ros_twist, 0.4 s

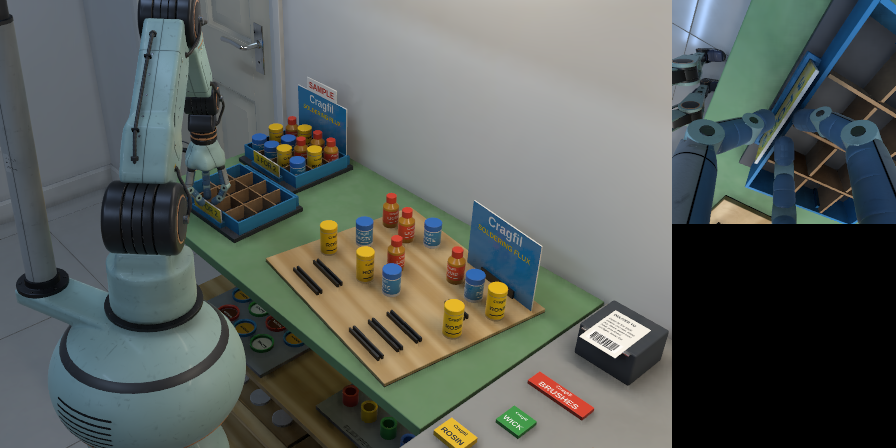R 459 245 65, -4 0 -100, 94 -35 -4, 19, tips 0 -17 147, 15 9 146, -15 9 147. Base. Camera -823 -794 1064, 73 40 -55, 48 -88 0

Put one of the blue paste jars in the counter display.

twist: {linear: {x: -0.001, y: -0.003, z: 0.033}, angular: {x: 0.00, y: 0.00, z: 0.00}}
gripper: {position: 0.027}
thumb: {thumb_x: 0.000, thumb_y: -0.014, thumb_z: 0.000}
index: {index_x: 0.011, index_y: 0.007, index_z: 0.000}
middle: {middle_x: -0.013, middle_y: 0.008, middle_z: 0.000}
cmd_vel: {linear: {x: 0.000, y: 0.000}, angular: {z: 0.000}}
